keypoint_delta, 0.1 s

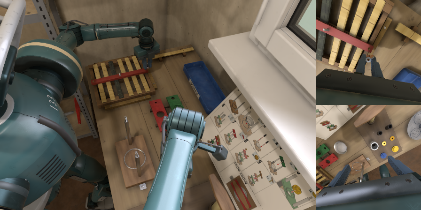R 57 573 226, 0 100 0, -2 0 -100, 110. L -41 760 809, 0 100 1, 85 0 53, 16. Base. Camera 845, 1 80 60, 100 -1 0

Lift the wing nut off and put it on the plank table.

L524501504490501489514501511 B500500500
